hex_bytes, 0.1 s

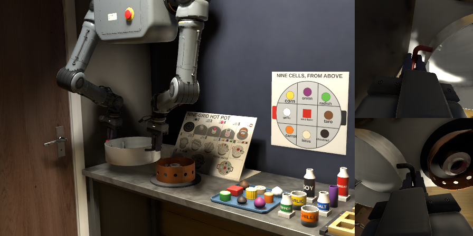R -108 409 1798, -10 99 8, 74 13 -66, 13. L -354 409 2018, -15 98 13, 73 20 -65, 14. Base. Camera 540, 0 15 99, 100 3 0

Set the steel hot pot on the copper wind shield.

8448BC752800800800FFB84A8AD73B800800800FF0800800800
